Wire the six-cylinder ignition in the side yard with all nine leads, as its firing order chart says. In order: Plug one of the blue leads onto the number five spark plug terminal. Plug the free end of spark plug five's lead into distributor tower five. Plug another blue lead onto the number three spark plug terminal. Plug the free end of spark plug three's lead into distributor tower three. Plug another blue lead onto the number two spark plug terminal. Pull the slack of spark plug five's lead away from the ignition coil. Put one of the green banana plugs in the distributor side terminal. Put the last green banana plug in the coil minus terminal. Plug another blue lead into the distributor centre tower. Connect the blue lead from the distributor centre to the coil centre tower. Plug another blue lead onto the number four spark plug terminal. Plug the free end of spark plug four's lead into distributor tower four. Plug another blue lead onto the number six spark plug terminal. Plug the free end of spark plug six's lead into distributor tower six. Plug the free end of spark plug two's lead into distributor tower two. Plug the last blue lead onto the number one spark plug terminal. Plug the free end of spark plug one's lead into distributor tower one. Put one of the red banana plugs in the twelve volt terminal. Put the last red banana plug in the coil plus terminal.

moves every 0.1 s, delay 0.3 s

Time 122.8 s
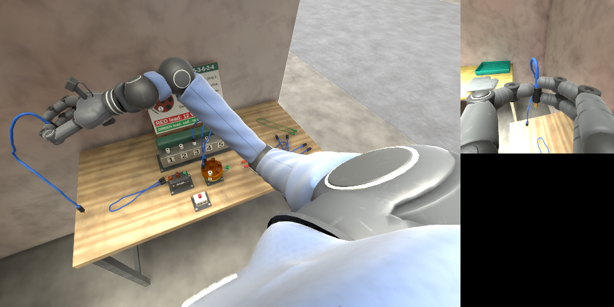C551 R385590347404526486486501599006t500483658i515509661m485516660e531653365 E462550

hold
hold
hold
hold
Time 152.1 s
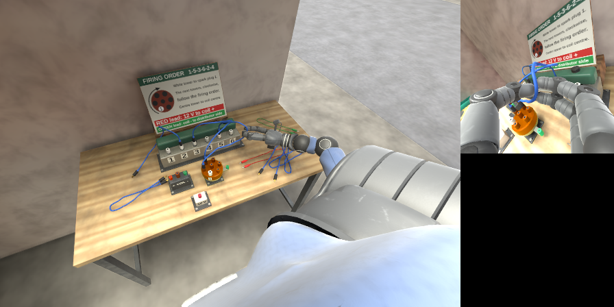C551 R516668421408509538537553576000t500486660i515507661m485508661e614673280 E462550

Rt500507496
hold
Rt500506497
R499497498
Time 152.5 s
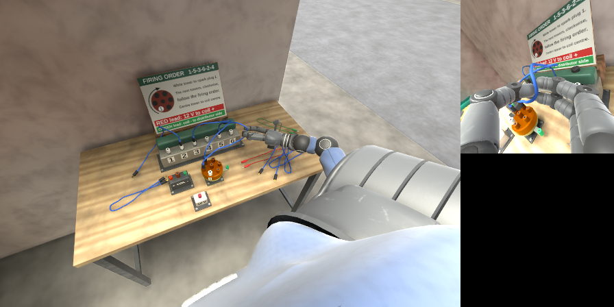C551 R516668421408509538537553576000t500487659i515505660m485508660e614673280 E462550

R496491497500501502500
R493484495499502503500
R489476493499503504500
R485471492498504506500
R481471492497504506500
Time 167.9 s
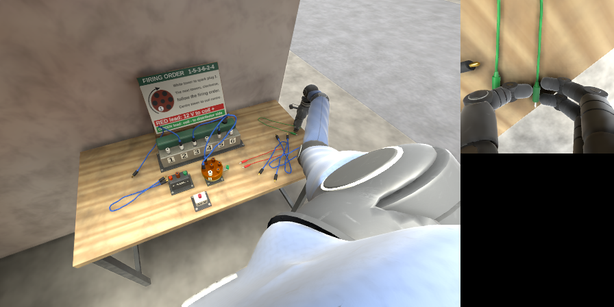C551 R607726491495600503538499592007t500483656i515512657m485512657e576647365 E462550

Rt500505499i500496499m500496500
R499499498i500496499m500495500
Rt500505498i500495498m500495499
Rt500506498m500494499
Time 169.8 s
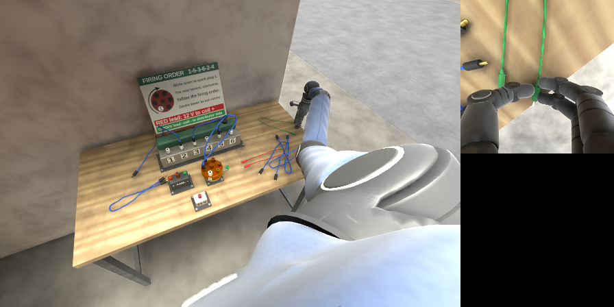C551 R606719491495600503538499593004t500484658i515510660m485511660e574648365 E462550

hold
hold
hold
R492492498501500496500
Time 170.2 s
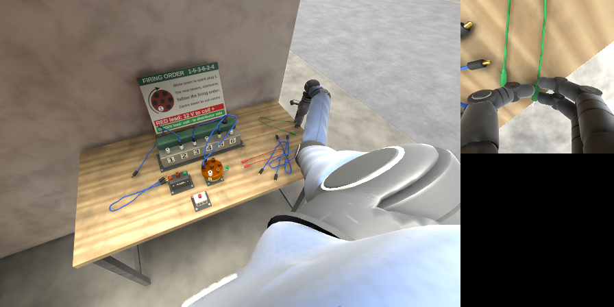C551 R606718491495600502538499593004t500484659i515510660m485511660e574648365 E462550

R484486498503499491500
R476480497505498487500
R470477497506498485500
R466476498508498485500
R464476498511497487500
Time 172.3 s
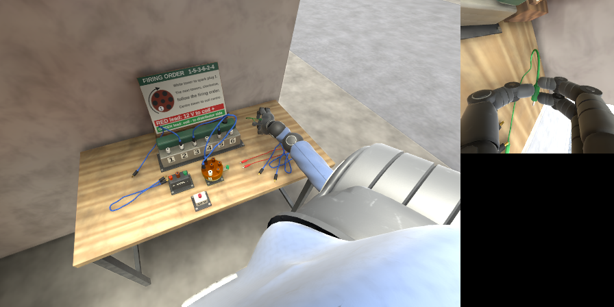C551 R539693469477545586512414549004t500484659i515510660m485511660e616669295 E462550

R475497457494486521500e514493483
R475498458491487522500
R475497460488487523500
R475497461486488524500
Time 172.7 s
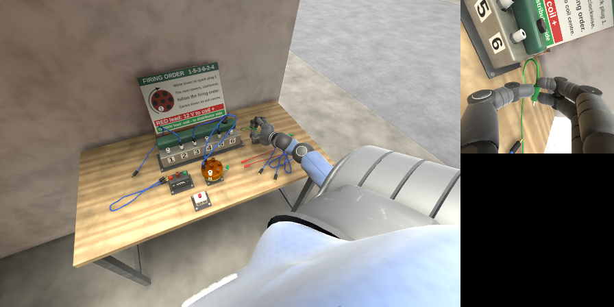C551 R526692448446537576523420556004t500484659i515510660m485511660e624666285 E462550

R476498462484488525500
R476500462484487525500
R475501462483487525500
R474503463483488524500
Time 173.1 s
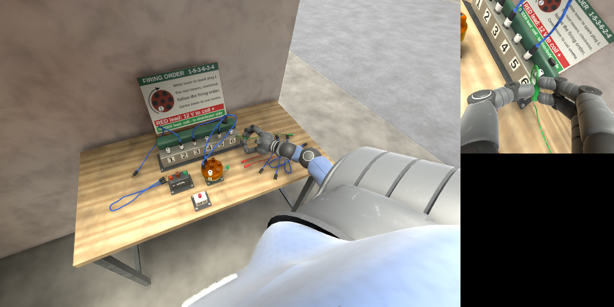C551 R515692432425529560535440572004t500484659i515510660m485511660e624666279 E462550

R474508465484488523500
R475512468486488521500
R480515477490491515500
R486516487494494509500
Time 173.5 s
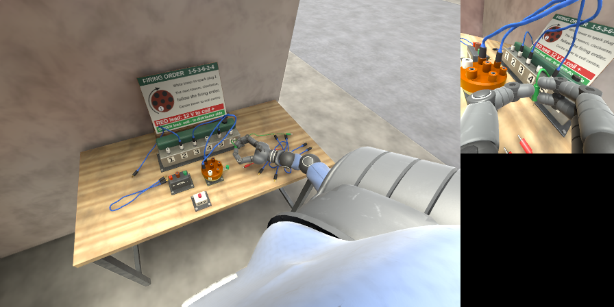C551 R502693414408508538536479591004t500484659i515510660m485511660e618671277 E462550

R494510494
hold
R500499499
hold
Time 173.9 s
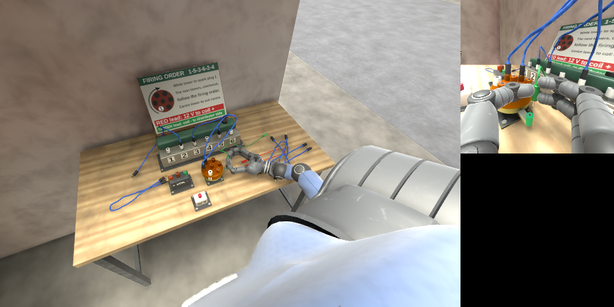C551 R496700407404496529529494595004t500484659i515510660m485511660e613674278 E462550

hold
hold
R501503499
R503507499500500499500
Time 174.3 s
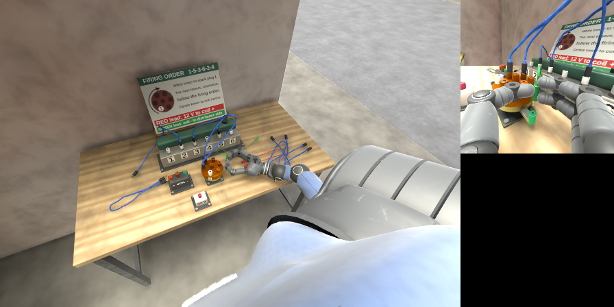C551 R496700407404497529529494596004t500484659i515510660m485511660e613674278 E462550

R502506498
R500504498
R499502499
R499501500
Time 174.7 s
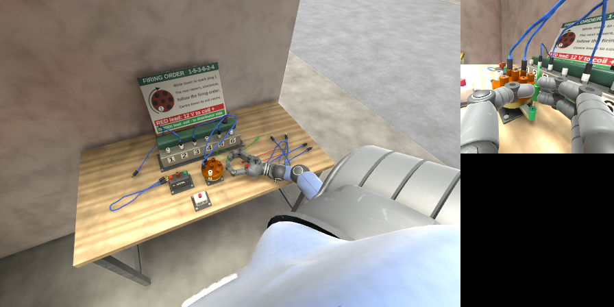C551 R496702407404498529529494596004t500484659i515510660m485511660e613674278 E462550

R498500499
R498500499
R499501499
R500502498
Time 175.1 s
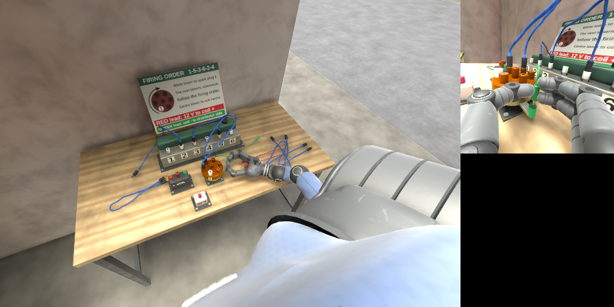C551 R496704407404498529529494596004t500484659i515510660m485511660e612674279 E462550

hold
Rt500504498m500496498
hold
hold
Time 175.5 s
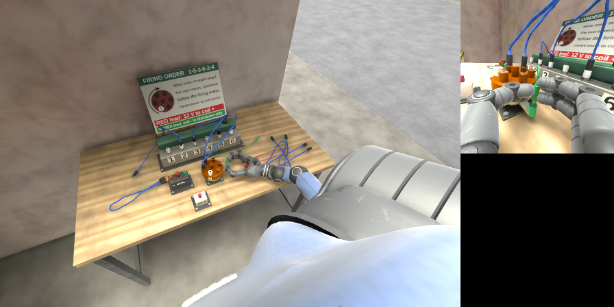C551 R496705407404498529529494596004t500484659i515510660m485511660e612675279 E462550

R500500499
R500500498
R500500498
R500501498
hold
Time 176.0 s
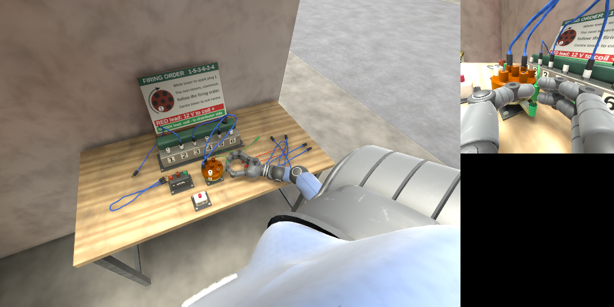C551 R496705407404498529529494596004t500484659i515510660m485511660e612675279 E462550

hold
Rm500496499
R499501498
R499502498
R499504498m500496498
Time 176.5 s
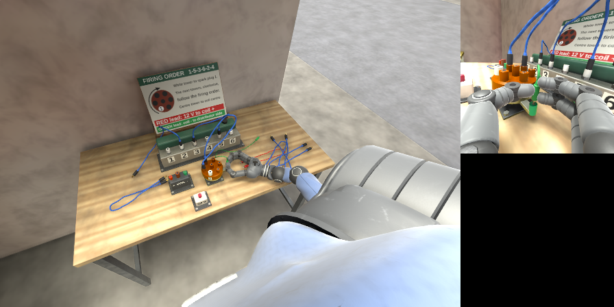C551 R496705407404498529529494596004t500484659i515510660m485511660e612675279 E462550

R500505498t500504498i500497498
R500506498
R499506498t500505498i500496498m500495498
R499508498
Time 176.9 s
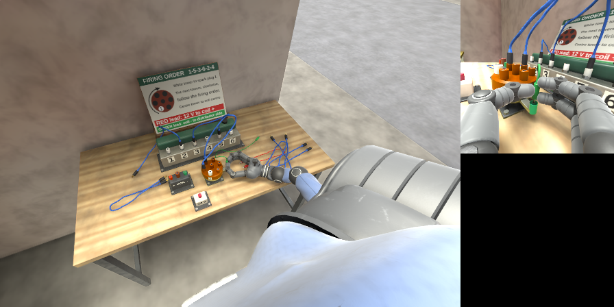C551 R496707407404498529529494596003t500485658i515510660m485511661e612675280 E462550

R500509498t500506497i500495497m500494497
R500510498
hold
R500510498t500507496i500493496m500493496
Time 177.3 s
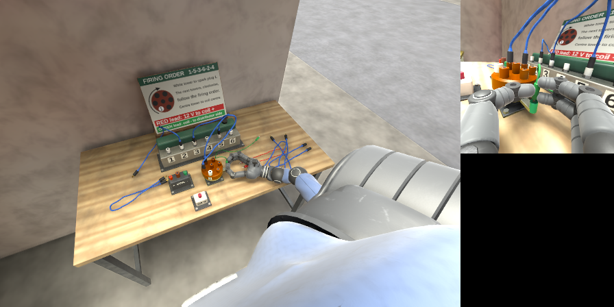C550 R495707408404497529529493595003t500485659i515510660m485511661e611675281 E462550

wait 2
R500509498t500509495i500492496m500492496
R500508498
R500506498
R500505499t500510494i500491495m500490495
R500504499
R500502499
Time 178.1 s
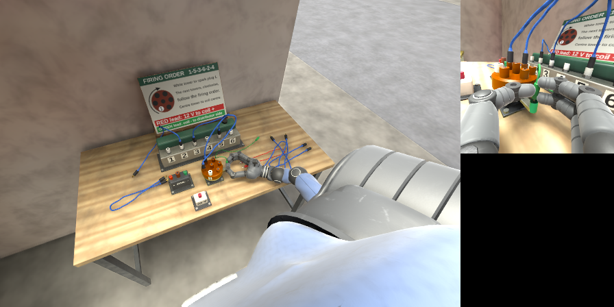C550 R496707408404497529529493595002t500485659i515510661m485511660e612675281 E462550

R499501499t500512493i500490495m500489495
R499500499
hold
Rt500513492i500490494m500488494
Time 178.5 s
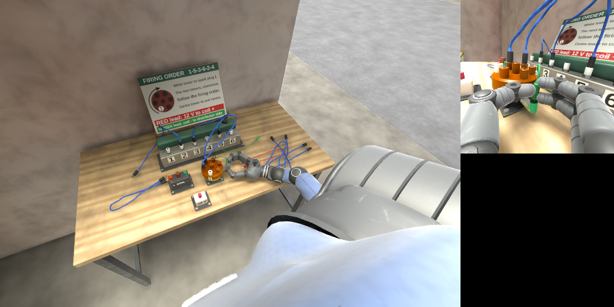C550 R496707407404498529529493596002t500485659i515509660m485510660e612675280 E462550

hold
Rt500514491i500489493m500487493
hold
R500498499t500510493i500493495m500492495
R500497500t500503497i500502498m500500498
R499495499500500500500t500497500i500508500m500506500
R498493497t500497500i500509500m500507500
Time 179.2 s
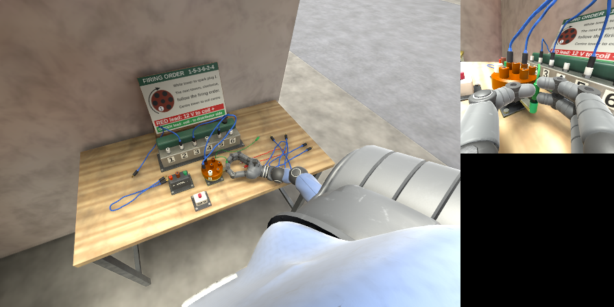C551 R496707407404498529529494596001t500485659i515508660m485510660e612675280 E462550

R498493497t500496500m500507500
Rt500497500m500504500
Rt500499500i500501500m500501500
hold
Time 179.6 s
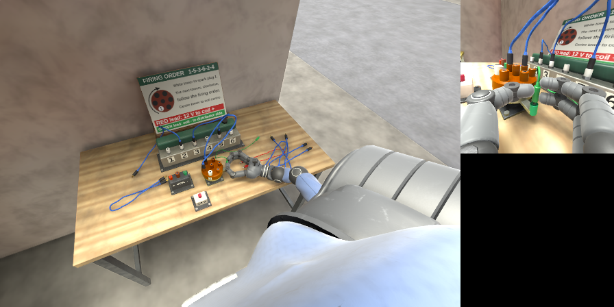C551 R495705406404498529529494596013t500482658i515517660m485517660e612675279 E462550

hold
hold
R500499498
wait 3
Rt500505500i500495500m500495500
hold
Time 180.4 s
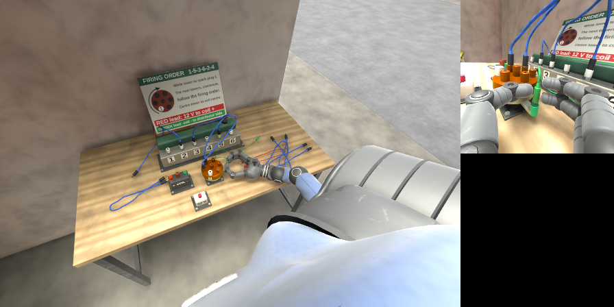C551 R495705406404498529529494596013t500481658i515517660m485517660e612675279 E462550

Rt500505500m500495500
Rt500501500i500495500m500500499
Rt500498500i500495500m500501500
hold
Ri500495500
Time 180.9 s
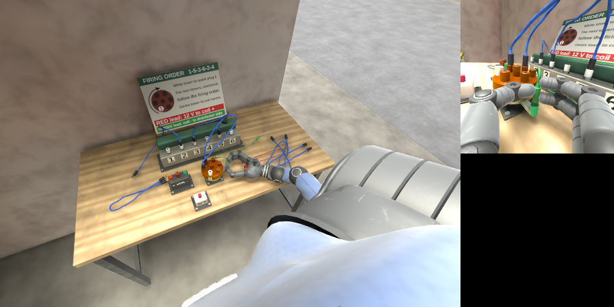C551 R495705406404498529529494596005t500485659i515512660m485514661e612675279 E462550

Ri500495500
Ri500495500
Rt500501499i500499499m500499499
Rt500505498i500498498m500497499
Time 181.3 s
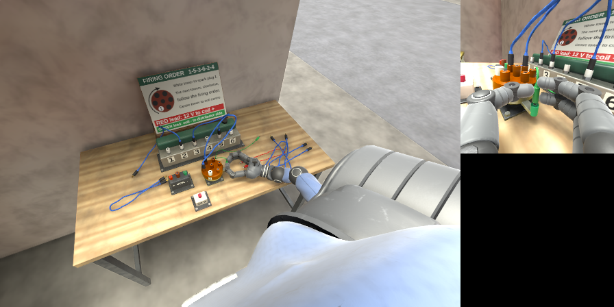C551 R495705406404498529529494596006t500483659i515508661m485515660e612675279 E462550

Ri500498498
hold
R500499499i500497498
R500500499m500498499
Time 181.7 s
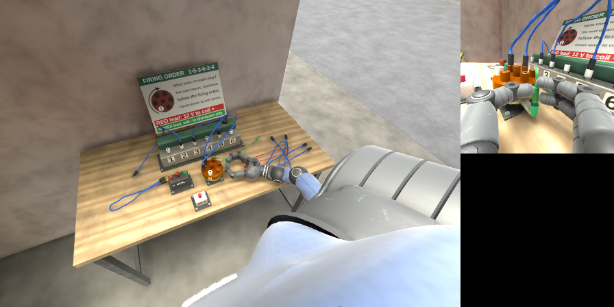C551 R495705406404498529529494596004t500484659i515508661m485513660e612675279 E462550

R500501499
R500503499
R500505499
R499506499
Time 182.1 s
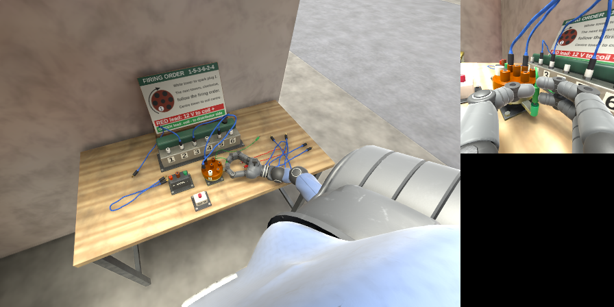C551 R495705407404498529529494596003t500484659i515508661m485513660e612675279 E462550

R499506499
R499507499t500504498i500496498
R499508498m500498499
R500509498t500505498i500495498m500497499
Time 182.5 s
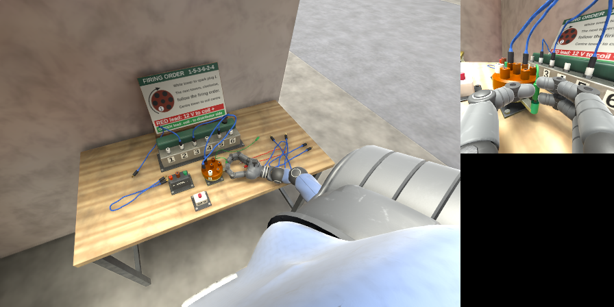C550 R495707407404498529529494596003t500485658i515508660m485512659e611675280 E462550

hold
hold
R499507499t500506497i500493497m500496499
R499506499
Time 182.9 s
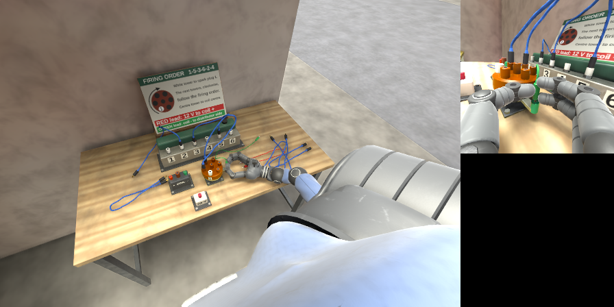C550 R495707407404497529529493596002t500485658i515508661m485512659e611675281 E462550

R498508499t500507496i500492496m500495498
R497510499
R499511498t500508495m500495497
R501512498
R500512499t500509495i500491495m500494497
R498512499
Rt500510495i500490495m500493497
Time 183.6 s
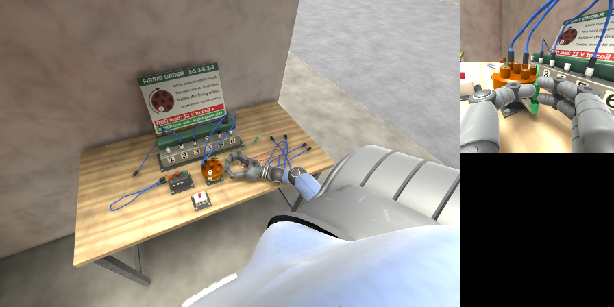C550 R495707408404497529529493595002t500485659i515508661m485512659e611675281 E462550

hold
Rt500511494i500489494m500492496
hold
R498511499t500512493i500488494
R499506499i500488493m500491495
R500500498t500513492
R500499498t500511493i500489494m500492496
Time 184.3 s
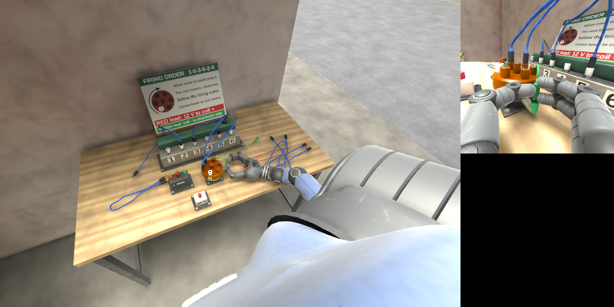C550 R495707408404497529529493595002t500485659i515508661m485511659e611675281 E462550

Rt500510495i500491496m500493497
Rt500509495i500492496m500494497
Rt500508495m500495497
Rt500508495i500493496m500495497
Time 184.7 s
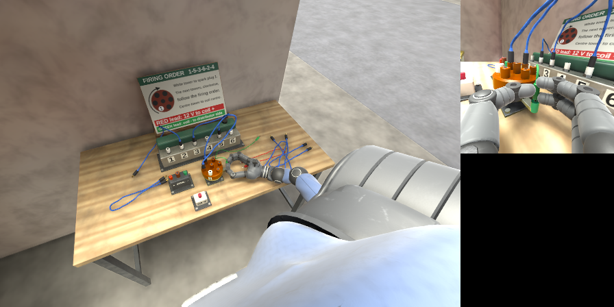C551 R496707406404498529529494596002t500485659i515507661m485511660e612675279 E462550

Rt500504497i500497497m500498498
Rt500499499i500505499m500503500
Rt500495500i500511499m500507500
Rt500494500i500511499m500507500
Rt500494500i500511500m500506500
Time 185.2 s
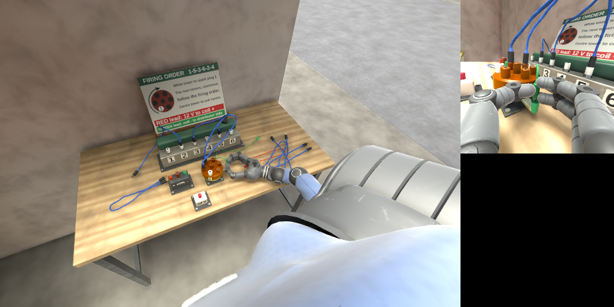C551 R496707406404498529529494596002t500485659i515508661m485512660e612675279 E462550

Rt500497500i500505501m500503501
Rt500499500i500501501
Rm500499500
R500496499504500499500t500501500m500499500
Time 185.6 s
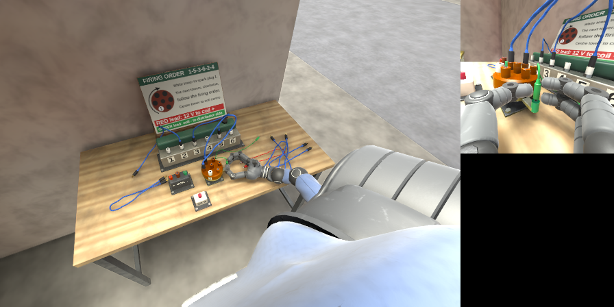C551 R496707406404498529529494596018t500479659i515520660m485519660e612675279 E462550

R499494498508500497500
R499492498513500495500
R499490497516500495500
R499490497517500494500
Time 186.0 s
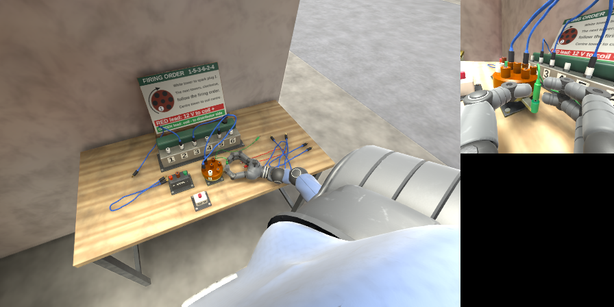C551 R496706406404498529529490595018t500479659i515519660m485519660e613674279 E462550

R499490497516500494500
R499492498513500496500
R499494498510500497500
R499495498506500498500
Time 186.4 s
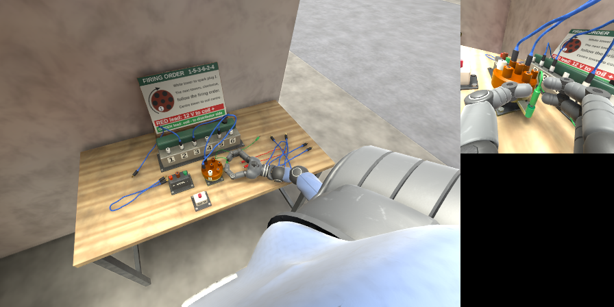C551 R495703405404500529527465590017t500480659i515519660m485519660e617671280 E462550

hold
hold
R500499499
Rt500504500i500495500m500496500
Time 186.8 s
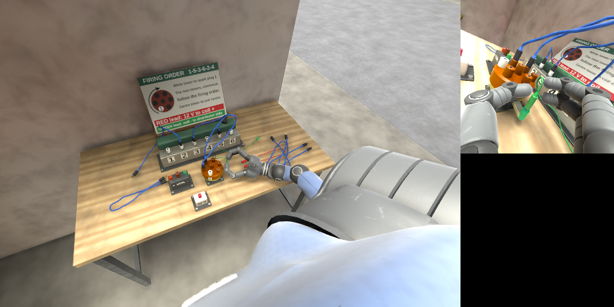C551 R495701405404500529525453585017t500480659i515519660m485519660e619670280 E462550

Rm500495500
Rt500504500i500495500m500495500
Rt500504500i500494500m500495500
Ri500495500m500495500
Rt500503500i500494500m500495500
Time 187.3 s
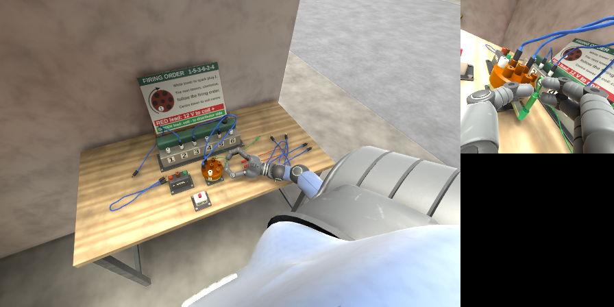C551 R495701405404500529525453585009t500483659i515515660m485515660e619670280 E462550

Rt500504500i500494499m500495500
Rt500504500i500494499m500495500
Rt500504500i500494499m500495500
Rt500504500i500494499m500500499
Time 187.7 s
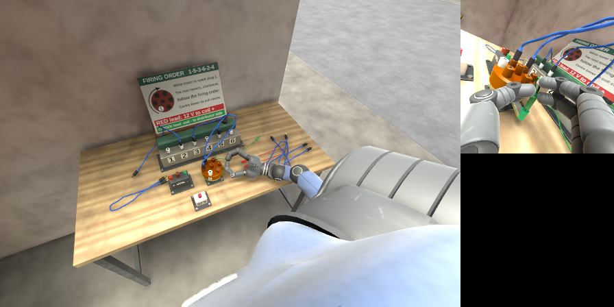C551 R495701405404500529525453585000t500488659i515509661m485509660e619670280 E462550

Rt500505500m500501499
Rt500505499
Rt500501499i500498499m500499500
R500500499t500506495i500493496m500493497
R500501499t500510492i500490493m500489494
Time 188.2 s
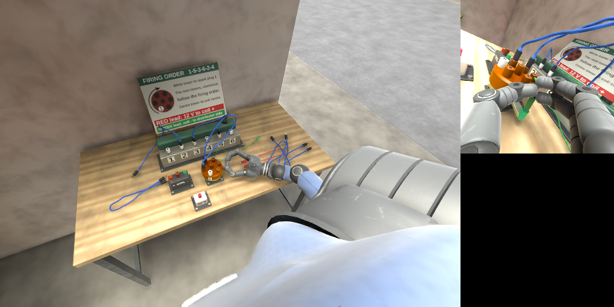C551 R495701405404500529525453585000t500491660i515506661m485510661e619670280 E462550

R500503498t500511492i500489493
R500505498t500513491i500488493m500488494
R499507498t500515489i500487491m500487492
R499509498t500516488i500485490m500485491
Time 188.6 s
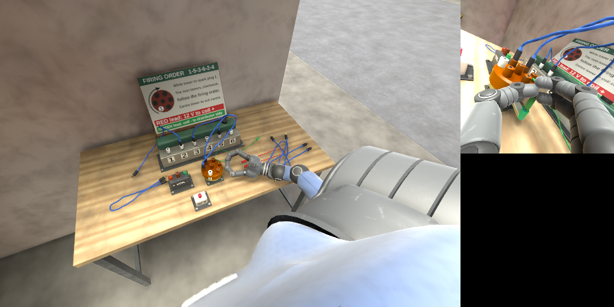C551 R495701406404500529525453584000t500492659i515505661m485508660e619670280 E462550

R499510498t500518486i500483489m500483490
R499510498t500519485i500481488m500481489
hold
R499507498i500488492
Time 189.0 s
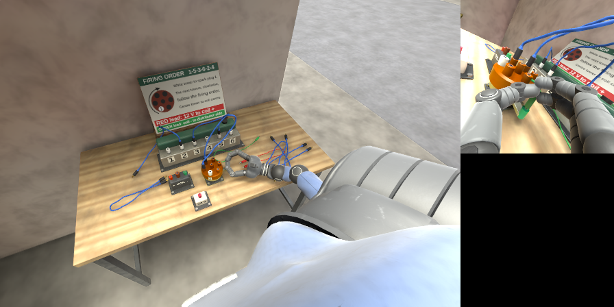C550 R495703406404500529525452584000t500494658i515503659m485509660e618670281 E462550

hold
hold
hold
hold
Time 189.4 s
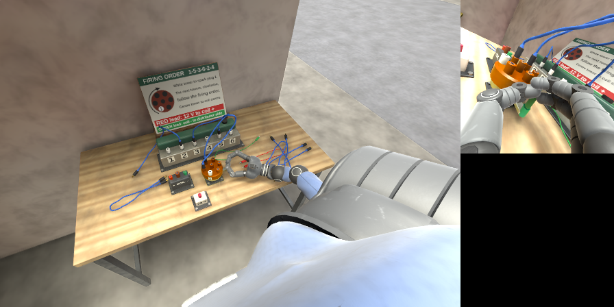C550 R495703406404500529525452584000t500495658i515498657m485510660e618670282 E462550

hold
hold
hold
hold
